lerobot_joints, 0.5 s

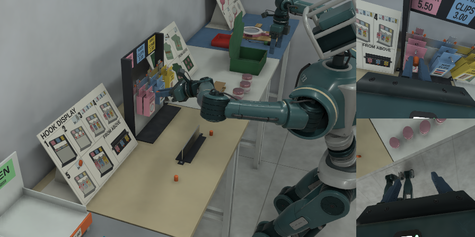R joints 140 68 -111 114 -65 104 -134, 363 -314 305, 6 0 -100, 0 -100 0, 79. L joints 100 38 -110 101 -159 67 -82, 654 196 218, 93 16 -33, 17 -99 0, 15. Torso joints 368. Base. Camera -234 1511 1056, 44 -73 -52, -85 -52 1
{"right_j1.pos": 139.8, "right_j2.pos": 67.9, "right_j3.pos": -110.9, "right_j4.pos": 113.8, "right_j5.pos": -65.2, "right_j6.pos": 103.8, "right_j7.pos": -134.4, "right_grip.pos": 72, "left_j1.pos": 100.5, "left_j2.pos": 38.4, "left_j3.pos": -110.1, "left_j4.pos": 101.4, "left_j5.pos": -159.4, "left_j6.pos": 67.1, "left_j7.pos": -81.6, "left_grip.pos": 13, "t1.pos": 367.8, "forward.pos": 0.0, "left.pos": 0.0, "turn_left.pos": 0.0}

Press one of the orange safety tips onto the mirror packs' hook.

{"right_j1.pos": 139.8, "right_j2.pos": 67.8, "right_j3.pos": -110.9, "right_j4.pos": 113.7, "right_j5.pos": -65.2, "right_j6.pos": 103.7, "right_j7.pos": -134.4, "right_grip.pos": 72, "left_j1.pos": 100.3, "left_j2.pos": 37.5, "left_j3.pos": -109.8, "left_j4.pos": 96.9, "left_j5.pos": -158.4, "left_j6.pos": 63.8, "left_j7.pos": -83.2, "left_grip.pos": 6, "t1.pos": 367.8, "forward.pos": 0.0, "left.pos": 0.0, "turn_left.pos": 0.0}
